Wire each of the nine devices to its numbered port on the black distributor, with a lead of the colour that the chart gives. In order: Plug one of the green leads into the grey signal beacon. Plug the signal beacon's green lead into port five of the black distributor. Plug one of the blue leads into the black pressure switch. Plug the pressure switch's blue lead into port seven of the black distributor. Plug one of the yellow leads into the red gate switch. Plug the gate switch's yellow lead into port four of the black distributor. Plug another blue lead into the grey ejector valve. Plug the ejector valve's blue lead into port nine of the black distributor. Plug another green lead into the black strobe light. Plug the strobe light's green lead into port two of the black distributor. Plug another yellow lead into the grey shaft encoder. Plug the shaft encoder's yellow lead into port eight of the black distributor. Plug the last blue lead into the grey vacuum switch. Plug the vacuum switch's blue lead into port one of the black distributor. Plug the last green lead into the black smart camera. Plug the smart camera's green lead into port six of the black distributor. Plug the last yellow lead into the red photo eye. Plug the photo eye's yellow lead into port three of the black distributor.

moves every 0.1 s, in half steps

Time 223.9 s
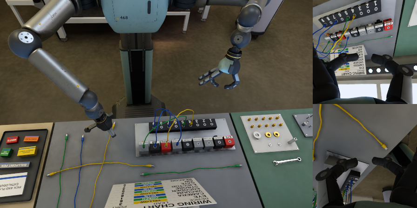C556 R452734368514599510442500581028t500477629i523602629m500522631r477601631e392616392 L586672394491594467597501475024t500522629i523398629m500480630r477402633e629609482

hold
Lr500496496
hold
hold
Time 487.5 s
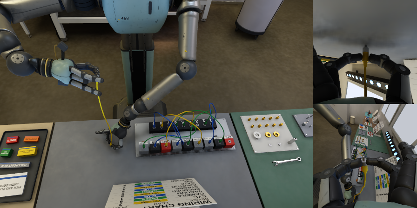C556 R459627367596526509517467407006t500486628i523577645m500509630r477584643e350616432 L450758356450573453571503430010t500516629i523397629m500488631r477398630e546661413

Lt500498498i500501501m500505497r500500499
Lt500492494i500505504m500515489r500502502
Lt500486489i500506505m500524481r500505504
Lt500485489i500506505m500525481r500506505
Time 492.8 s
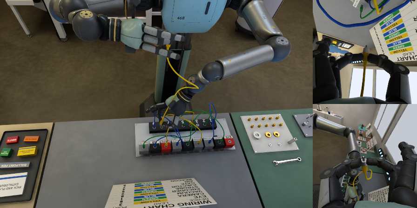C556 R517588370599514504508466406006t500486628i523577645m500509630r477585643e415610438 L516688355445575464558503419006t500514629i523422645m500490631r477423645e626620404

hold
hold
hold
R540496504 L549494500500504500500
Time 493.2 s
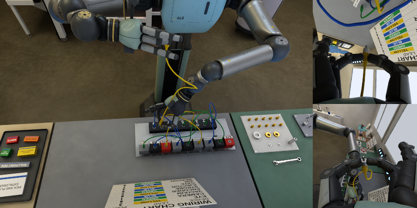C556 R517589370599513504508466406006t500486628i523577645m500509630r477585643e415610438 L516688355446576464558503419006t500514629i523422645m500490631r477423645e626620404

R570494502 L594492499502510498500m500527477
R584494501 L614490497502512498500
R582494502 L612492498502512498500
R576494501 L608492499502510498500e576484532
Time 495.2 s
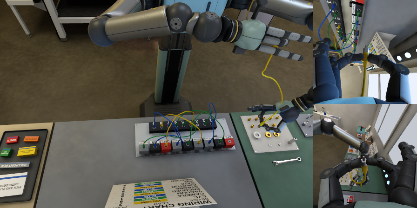C556 R598585369599514504509466407006t500486628i523577645m500509630r477585643e462604397 L629682353442581491521504402006t500514629i523422645m500490631r477423645e677604435

R538528515494500499500 L556534505502506498500
R522542520492498500500 L528558509502504498500
R509558525490496500500 L508578511
R500566529487496498500 L496588513
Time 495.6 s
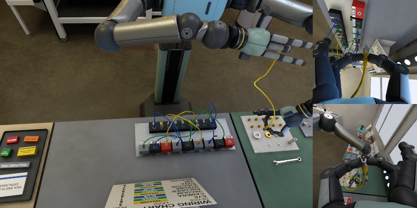C556 R605594372599515505510460409006t500486628i523577645m500509630r477585643e466608396 L638695354443582493518504402006t500514629i523422645m500490631r477423645e676609433

R496574531485496499500e484536503 L493592514
R494576532486496501500 L492592512
R494574532486496501500 L493594514
R494574530486496501500 L491592514
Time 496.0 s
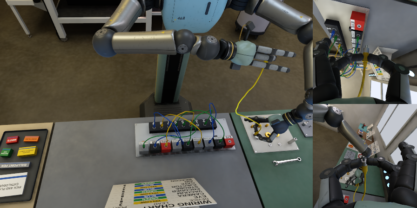C556 R605611379599515506513451414006t500486628i523577645m500509630r477585643e462616397 L636715356443582493518505402006t500514629i523422645m500490631r477423645e674619431

R494572530486496501500 L487588515
R490562531486496501500e486526509 L476570515
R486552529488496500500e484518509 L464548513
R481540528490496500500 L450528514
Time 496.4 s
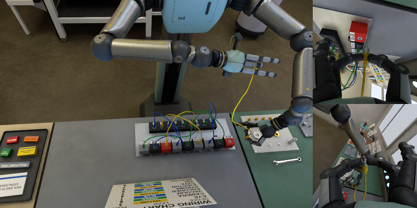C556 R603625384598517507516442420006t500486628i523577645m500509630r477585643e458622400 L632731359443582493518505402006t500514629i523422645m500490631r477423645e671628430

R479536529492496500500 L442518516
R477534527492496502500 L440510514
R480530524492496502500 L442510514
R487516515 L463504509
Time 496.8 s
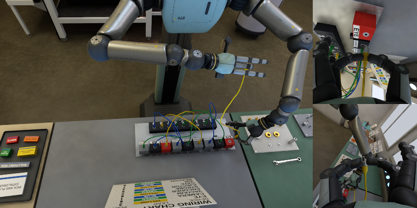C556 R599632390598518509518437424006t500486628i523577645m500509630r477585642e454626402 L619735361443582493518504402006t500514629i523422645m500490631r477423645e670631430

R495506507498500500500
hold
hold
Lt500483489m500528476
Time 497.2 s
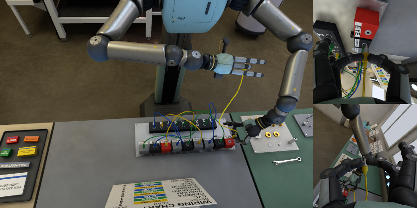C556 R599634390598518509518437425006t500486628i523577645m500509630r477585642e454626402 L618735362443582493518504402006t500514629i523422645m500490631r477423645e670632431

R496498503
hold
hold
hold
hold
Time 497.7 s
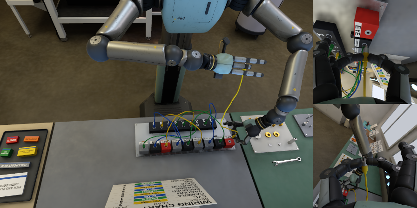C556 R598633390598518509518437425006t500486628i523577645m500509630r477585642e453626402 L618735362443582493518504402006t500514629i523422645m500490631r477423645e670632431

L500514502498502500500
L500530500496504503500
L500532500496504503500
L500524500
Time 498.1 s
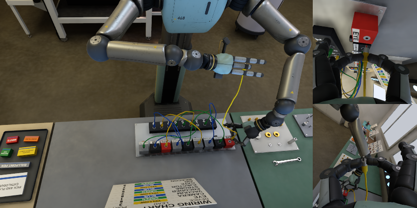C556 R599634390598518509518437425006t500486628i523577645m500509630r477585642e453626402 L618740361442581493516503401006t500514629i523422645m500490631r477423645e668635430

L498518502498500500500
L498512502
L498510502
L498510502
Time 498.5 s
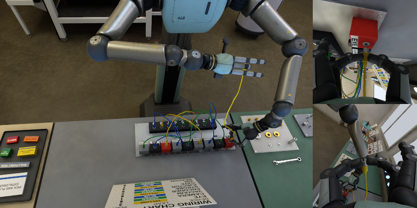C556 R599633390598518509518437425006t500486628i523577645m500509630r477585642e453626402 L618744361441581492516502401006t500514629i523422645m500490631r477423645e667637429

L498510502
L500512502
L501516504
L503520504
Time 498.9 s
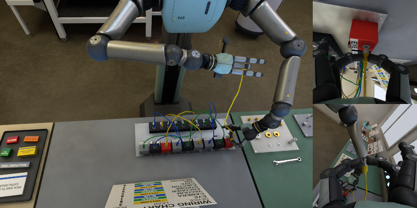C556 R598633391598518509518437425006t500486628i523577645m500509630r477585642e453626402 L618746362441580492515502401006t500514629i523422645m500490631r477423645e666638429

L503522504
L503526505
Lt500483488m500527479
hold
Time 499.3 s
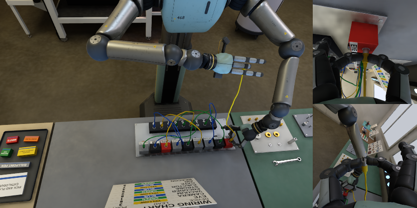C556 R598633391598518509518437425006t500486628i523577645m500509630r477586642e453626402 L618747362441580492515501401007t500514629i523422645m500490630r477423645e665639429

hold
L503512504
L501506504
L500502502
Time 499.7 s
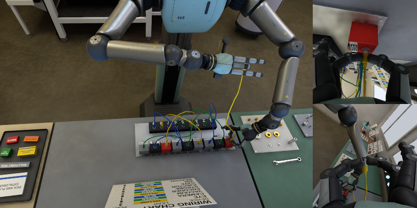C556 R598634390598518509518437425006t500486628i523577645m500509630r477586642e454626402 L618747362441581492515502401007t500514629i523422645m500490630r477423645e665639428

L500496502
hold
hold
hold
Lt500491495m500516491
